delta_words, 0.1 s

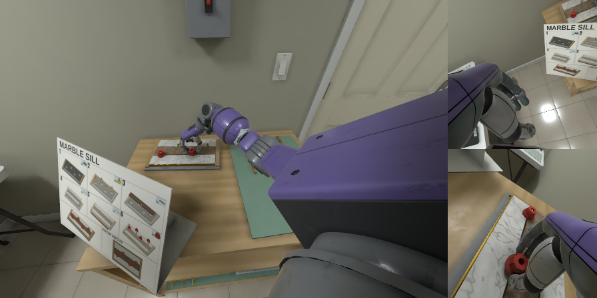R -149 480 539, 1 100 0, -100 1 6, 35, tips 15 22 124, 23 72 125, 6 72 125, -10 40 66. L -557 31 18, 14 91 -40, 30 -42 -85, 30, tips 15 -24 125, 23 -69 125, 6 -69 125, -10 -40 66. Base. Head -49 41. Camera 534, 0 66 75, 100 0 0

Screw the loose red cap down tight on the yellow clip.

R left 1 up 1 near 1 ccw 14t500500500i500500500m500500500r500500499 L right 0 close 1t500500500i500500500m500500501r500500500 B500500500 E501500
